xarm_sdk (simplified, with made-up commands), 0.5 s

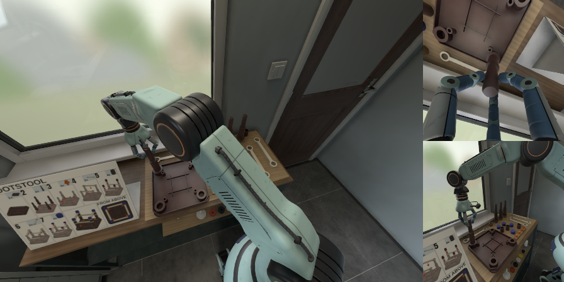R 516 354 212, -2 -3 -100, 10 99 -3, 27, tips 0 -26 146, 16 9 146, -17 10 146. Base. Camera 44 187 743, 63 -19 -75, -29 -96 0
arm.set_servo_cartesian([516.2, 353.7, 212.3, -178.1, -1.2, 174.0])
arm.set_gripper_position(162)
arm.move_thumb(0.0, -26.3, 146.2)
arm.move_index(15.9, 9.1, 146.4)
arm.move_middle(-17.1, 10.2, 146.2)
base.move(0.0, 0.0, 0.0)

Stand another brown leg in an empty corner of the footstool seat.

arm.set_servo_cartesian([515.8, 353.6, 212.2, -178.1, -1.2, 174.0])
arm.set_gripper_position(196)
arm.move_thumb(0.0, -24.5, 146.2)
arm.move_index(21.1, 12.2, 146.4)
arm.move_middle(-20.5, 12.4, 146.3)
base.move(-0.2, 0.1, 0.0)
